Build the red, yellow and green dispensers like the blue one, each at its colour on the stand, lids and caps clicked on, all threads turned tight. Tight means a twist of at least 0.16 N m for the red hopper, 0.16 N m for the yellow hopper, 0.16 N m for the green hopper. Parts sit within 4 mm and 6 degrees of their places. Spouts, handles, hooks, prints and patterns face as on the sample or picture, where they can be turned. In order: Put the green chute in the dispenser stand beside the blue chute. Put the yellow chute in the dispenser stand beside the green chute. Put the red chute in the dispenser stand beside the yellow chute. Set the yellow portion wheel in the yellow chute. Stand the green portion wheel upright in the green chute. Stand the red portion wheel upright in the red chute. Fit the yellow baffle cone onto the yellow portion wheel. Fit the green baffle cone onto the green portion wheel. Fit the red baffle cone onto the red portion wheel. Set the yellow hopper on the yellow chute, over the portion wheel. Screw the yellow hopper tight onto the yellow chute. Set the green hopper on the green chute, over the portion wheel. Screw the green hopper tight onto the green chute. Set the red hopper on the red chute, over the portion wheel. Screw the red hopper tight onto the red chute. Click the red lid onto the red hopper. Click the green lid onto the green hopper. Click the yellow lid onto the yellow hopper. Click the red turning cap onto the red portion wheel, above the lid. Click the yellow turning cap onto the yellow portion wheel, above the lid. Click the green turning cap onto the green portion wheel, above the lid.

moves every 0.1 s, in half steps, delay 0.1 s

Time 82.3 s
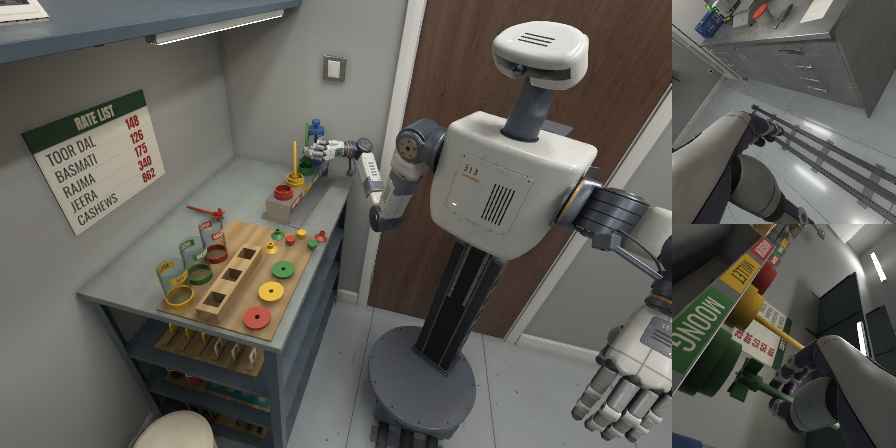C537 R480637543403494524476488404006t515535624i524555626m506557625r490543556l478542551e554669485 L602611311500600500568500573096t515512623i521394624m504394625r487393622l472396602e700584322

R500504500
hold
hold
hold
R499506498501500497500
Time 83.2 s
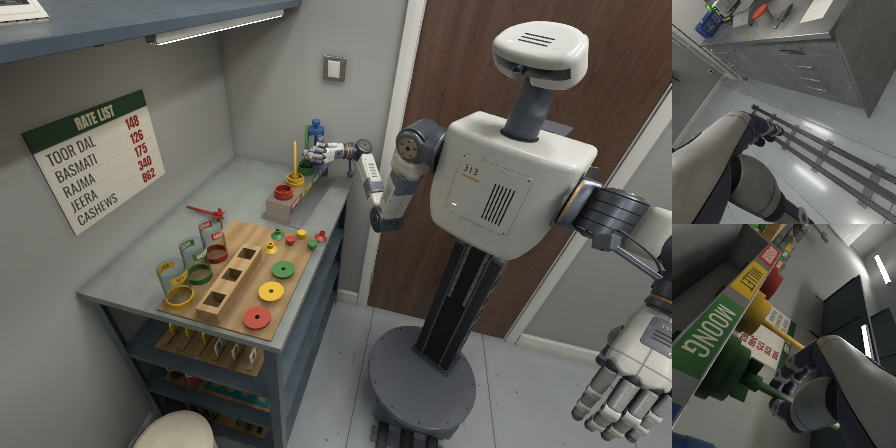C537 R479640543403496524476490403006t515535624i524555626m506557625r490543556l478542551e555669485 L602611311500600500568500573096t515512623i521394624m504394625r487393622l472396602e700584322

R500514500
R500516500
R500514500
R500510500
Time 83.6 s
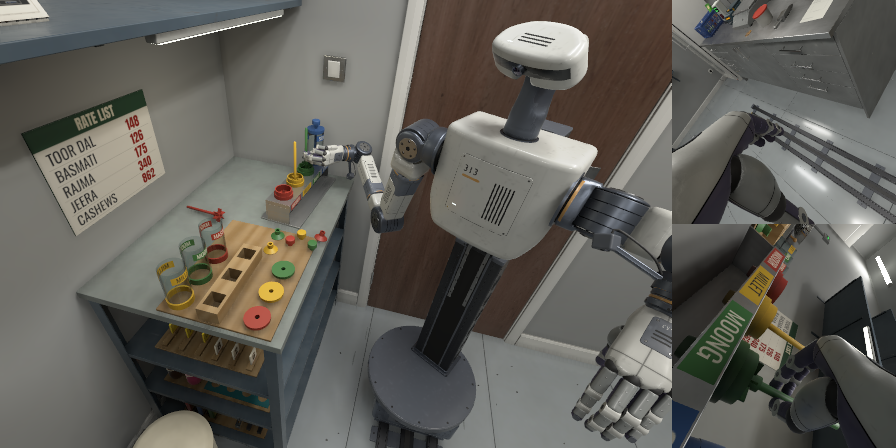C537 R479643543403496524476491403006t515535624i524555626m506557625r490543556l478542551e555669484 L602611311500600500568500573096t515512623i521394624m504394625r487393622l472396602e700584322

hold
hold
hold
R500506500
R500512500t501508498m500497499
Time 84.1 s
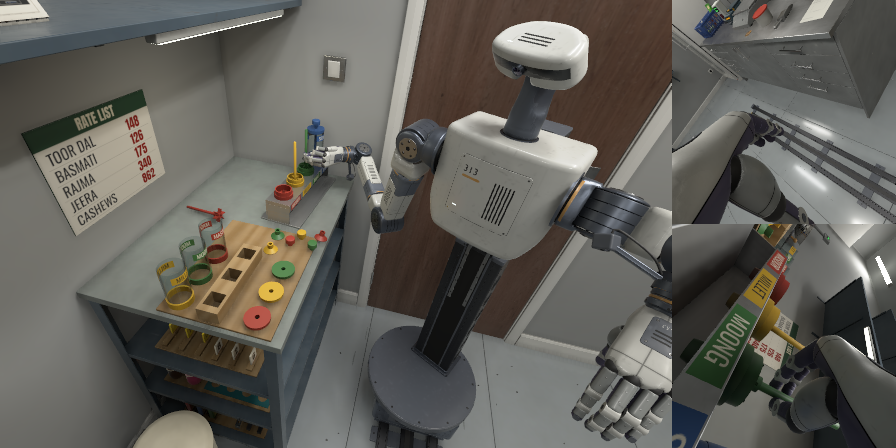C537 R479644543403496524476491403006t515535624i524555626m506557625r490543556l478542551e555669484 L602611311500600500568500573096t515512623i521394624m504394625r487393622l472396602e700584322

R499516498t500503499i500499499m500499499
R499514498t500499500i500501500m500501500
R500508500t500497500i500503500m500503500
Rt500495500i500505500m500505500
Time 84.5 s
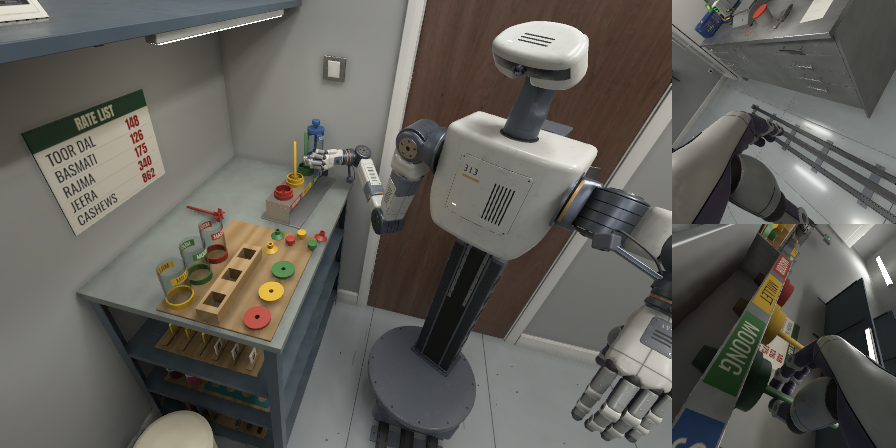C537 R479646543403496524476491403009t515533624i524556626m506558625r490543556l478542551e556670483 L602611311500600500568500573096t515512623i521394624m504394625r487393622l472396602e700584322

Rt500493500i500510500m500507500r500499502l500498504
R503500501t500496500r500498506l500499503
R518502495r500499504l501498506
R534500486499500498500t500496500i499506500m500506501r500499503l500499503
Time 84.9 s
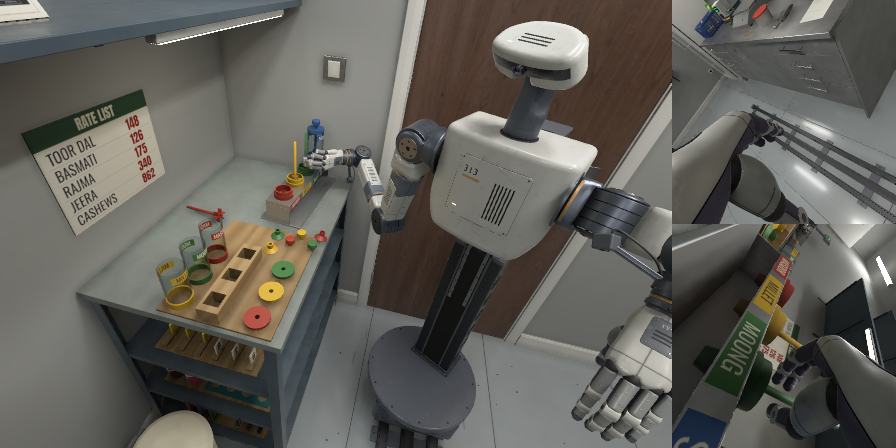C537 R481647543403496524476491403022t515528624i524565626m506565625r490541561l478540554e557670483 L602611311500600500568500573096t515512623i521394624m504394625r487393622l472396602e700584322

R530488462493504490500t500491501i499509500m500509501r500500502l500500502
R515474437486508480500t500492500l500500502e515510448
R495464416480510475500i500505500m500505500r500500502e507510439
R483460408478510471500r500500502e504508446
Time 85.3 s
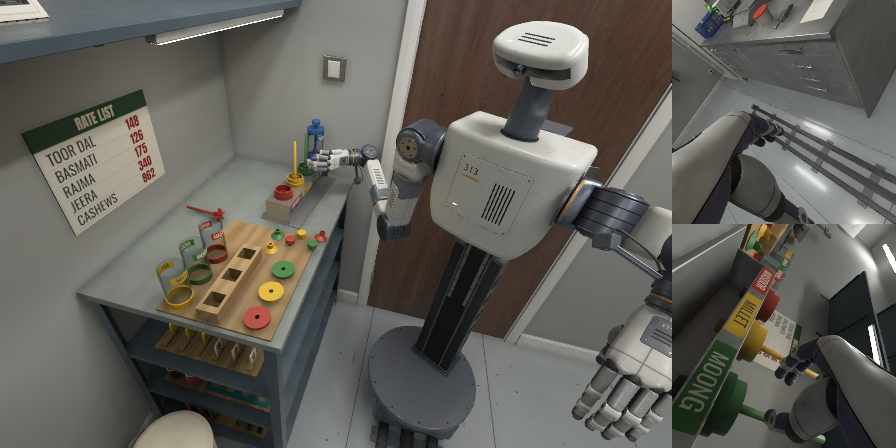C537 R484643531405510529470486406039t515520624i523574626m506574626r490541563l478539557e560672473 L602611311500600500568500573096t515512623i521394624m504394625r487393622l472396602e700584322

R477458407478510471500r500500502l500500502e499504457
R477460409480510470500r500500502e492502467
R471466416478510469500e482500481
R466472422477512470500r500499501l501500501e470500492
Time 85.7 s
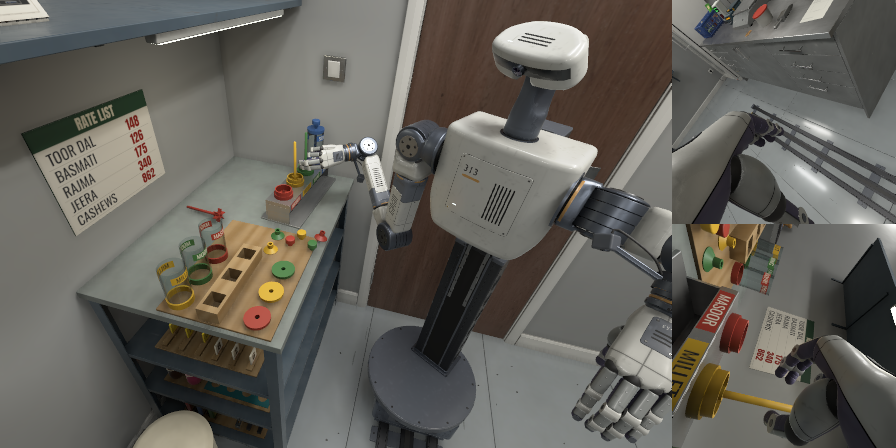C537 R479636512412535533459480411039t515520624i524574626m506574625r490541565l478539559e559672466 L602611311500600500568500573096t515512623i521394624m504394625r487393622l472396602e700584322

R455482434477512470500r500499501e457498501
R444492446477512470500e444494507
R431504460477512470500e434490509
R425516472477510470500e429488510
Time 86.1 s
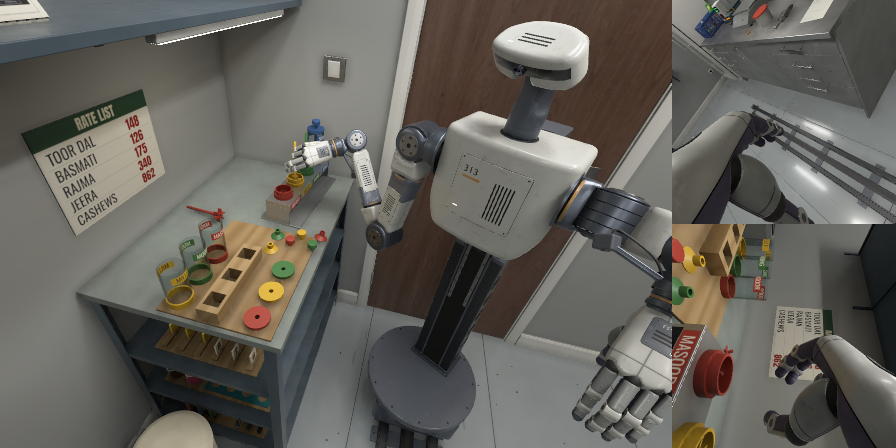C537 R468634500426559532446476419040t515520624i524574626m506574625r490540566l479539560e548671467 L602611311500600500568500573096t515512623i521394624m504394625r487393622l472396602e700584322

R414526481477510470500e427484511
R407534489477512470500e426480509
R404538491477512470500e425476508
R403536494478512469500e425472508
